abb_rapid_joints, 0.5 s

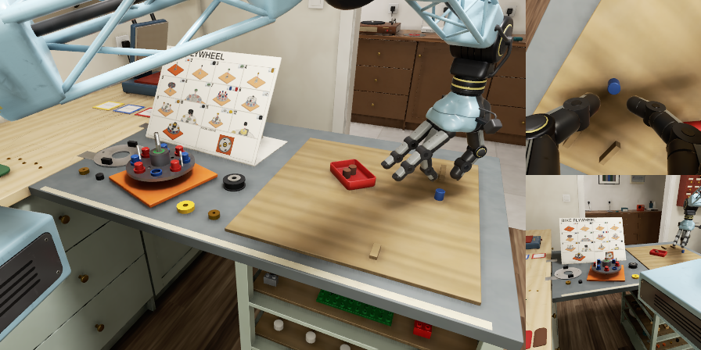R joints 52 69 28 50 -28 67 -143, 744 -586 79, -1 2 -100, -41 91 3, 31, tips 0 -28 176, 30 124 157, 0 26 178, -30 122 159. Torso joints 549. Camera -69 -413 474, 84 25 -48, 28 -96 -2
MoveAbsJ [51.6,69.4,27.8,49.8,-27.6,67.4,-143.0], vmax, fine, tool0;
g_MoveTo 31.0;
Set_thumb [0.0,-28.0,176.0];
Set_index [30.3,124.3,156.9];
Set_middle [0.0,26.3,178.2];
Set_ring [-30.3,121.9,159.5];
Set_torso [549.0];

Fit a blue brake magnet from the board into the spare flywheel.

MoveAbsJ [51.6,69.5,27.8,49.8,-27.7,66.7,-143.0], vmax, fine, tool0;
Set_thumb [0.0,-27.6,176.0];
Set_index [30.3,124.1,157.0];
Set_middle [0.0,25.9,178.2];
Set_ring [-30.3,125.6,155.9];
